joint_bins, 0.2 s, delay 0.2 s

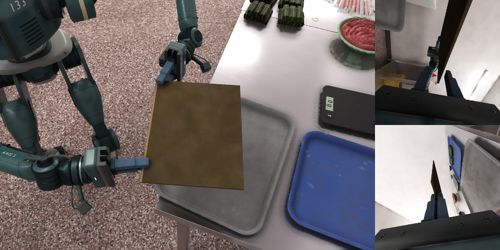R joints 63 -5 -54 54 -64 29 -158, 613 211 200, 31 95 0, 0 0 -100, 3. L joints 31 108 -64 117 -139 -47 128, 405 337 196, 68 -73 2, -2 1 100, 35. Torso joints 266. Camera 943 154 833, -51 25 -83, 42 91 2

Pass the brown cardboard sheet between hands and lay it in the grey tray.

128 128 128 128 128 128 128 0 127 137 120 126 129 114 126 82 128
